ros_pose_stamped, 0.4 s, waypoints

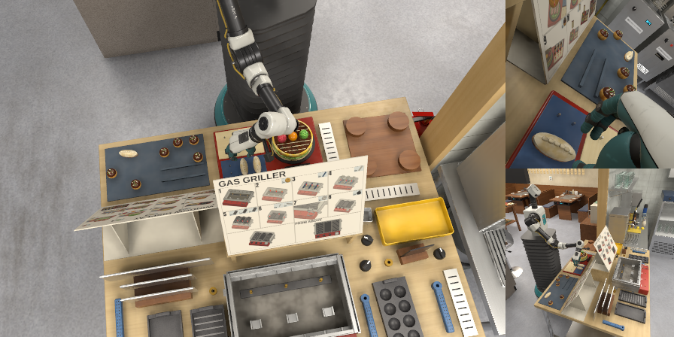R 484 -323 76, -1 1 -100, -33 -95 -1, 33, tips 15 23 125, 24 71 125, 6 71 125, -10 40 66, -22 39 60. Base. Camera 1089 -520 1538, -35 13 -93, 41 91 -2
pose: {position: {x: 0.4843, y: -0.3226, z: 0.0757}, orientation: {x: -0.986, y: 0.166, z: 0.005, w: 0.004}}
gripper: {position: 0.0329}
thumb: {thumb_x: 0.0147, thumb_y: 0.0228, thumb_z: 0.1247}
index: {index_x: 0.0237, index_y: 0.0707, index_z: 0.1253}
middle: {middle_x: 0.0064, middle_y: 0.0707, middle_z: 0.1253}
ring: {ring_x: -0.0099, ring_y: 0.0397, ring_z: 0.0659}
little: {little_x: -0.0216, little_y: 0.0389, little_z: 0.0595}
base: {forward: 0.0000, left: 0.0000, turn_left: 0.000}

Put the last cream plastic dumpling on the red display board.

pose: {position: {x: 0.4859, y: -0.3210, z: 0.0754}, orientation: {x: -0.986, y: 0.164, z: 0.004, w: 0.006}}
gripper: {position: 0.0340}
thumb: {thumb_x: 0.0147, thumb_y: 0.0220, thumb_z: 0.1247}
index: {index_x: 0.0238, index_y: 0.0711, index_z: 0.1253}
middle: {middle_x: 0.0064, middle_y: 0.0706, middle_z: 0.1253}
ring: {ring_x: -0.0100, ring_y: 0.0398, ring_z: 0.0654}
little: {little_x: -0.0210, little_y: 0.0391, little_z: 0.0591}
base: {forward: -0.0071, left: -0.0049, turn_left: -0.024}
